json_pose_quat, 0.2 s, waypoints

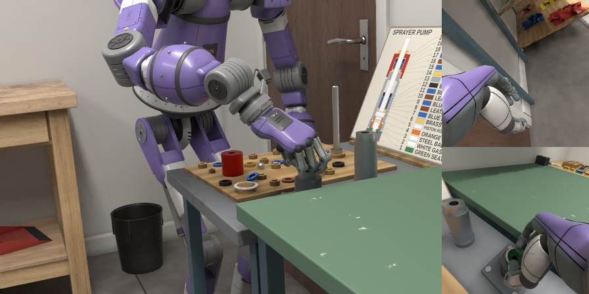R 650 -245 831, -3 39 -92, 100 5 -1, 15, tips 17 25 106, 18 65 108, 6 44 67, -10 42 59. L 197 277 435, 0 0 -100, -100 1 0, 34, tips 15 -22 124, 21 -72 125, 4 -71 126, -12 -72 122. Base. Camera 1365 -990 1121, -78 59 -22, 62 78 -7
{"right": {"position": [0.650, -0.245, 0.831], "rotation": [0.146, -0.675, -0.711, -0.134], "gripper": 0.015, "thumb": [0.017, 0.025, 0.106], "index": [0.018, 0.065, 0.108], "middle": [0.006, 0.044, 0.067], "ring": [-0.010, 0.042, 0.059]}, "left": {"position": [0.197, 0.277, 0.435], "rotation": [0.000, -0.705, 0.709, 0.001], "gripper": 0.034, "thumb": [0.015, -0.022, 0.124], "index": [0.021, -0.072, 0.125], "middle": [0.004, -0.071, 0.126], "ring": [-0.012, -0.072, 0.122]}, "base": [0.000, 0.000, 0.000]}

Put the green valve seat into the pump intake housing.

{"right": {"gripper": 0.033, "thumb": [0.016, 0.014, 0.108], "index": [0.015, 0.080, 0.108], "middle": [0.006, 0.044, 0.073], "ring": [-0.010, 0.041, 0.065]}, "left": {"position": [0.198, 0.276, 0.435], "rotation": [-0.001, -0.707, 0.707, 0.000], "thumb": [0.015, -0.022, 0.125], "index": [0.021, -0.071, 0.125], "middle": [0.004, -0.072, 0.126], "ring": [-0.012, -0.073, 0.122]}}
